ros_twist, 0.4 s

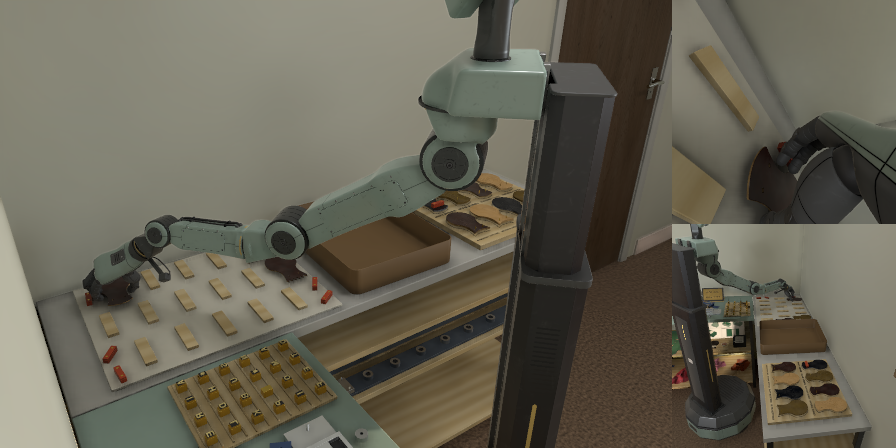R 937 -51 31, 37 -37 -85, 80 60 9, 61, tips 19 16 149, 31 96 150, 8 96 150, -13 48 79. Base. Camera 47 1071 879, 22 -86 -45, -97 -23 -2

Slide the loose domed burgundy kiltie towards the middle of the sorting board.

twist: {linear: {x: 0.000, y: 0.000, z: -0.003}, angular: {x: 0.00, y: 0.00, z: 0.00}}
gripper: {position: 0.058}
thumb: {thumb_x: 0.002, thumb_y: 0.003, thumb_z: 0.000}
index: {index_x: 0.000, index_y: -0.004, index_z: 0.001}
middle: {middle_x: 0.000, middle_y: -0.004, middle_z: 0.000}
ring: {ring_x: 0.000, ring_y: 0.000, ring_z: 0.000}
cmd_vel: {linear: {x: 0.000, y: 0.000}, angular: {z: 0.000}}
